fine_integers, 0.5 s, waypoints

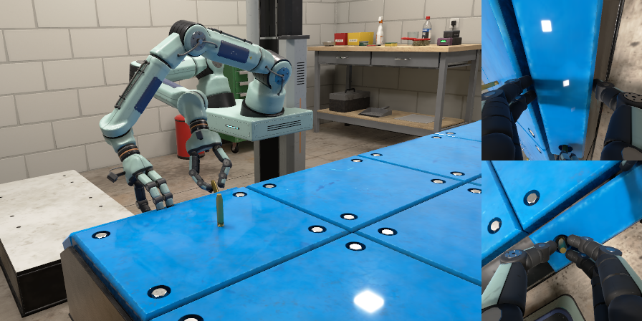R 462 418 47, 12 57 -81, 79 -55 -27, 16, tips 0 -20 177, 15 19 178, -15 18 178. L 665 432 13, -10 62 -78, -2 -78 -62, 103, tips 0 64 176, 15 -63 178, -15 -61 178. Camera 1140 1493 483, -57 -78 -28, -80 60 -3
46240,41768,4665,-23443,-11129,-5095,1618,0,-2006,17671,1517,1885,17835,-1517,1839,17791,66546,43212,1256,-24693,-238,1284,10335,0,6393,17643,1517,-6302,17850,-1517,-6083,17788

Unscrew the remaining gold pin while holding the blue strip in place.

46498,41846,4716,-25161,-855,-2004,1600,0,-2013,17668,1517,1847,17823,-1517,1825,17795,66569,43518,1324,-24695,-263,1230,8801,0,5197,17729,1517,-5992,17854,-1517,-5540,17816
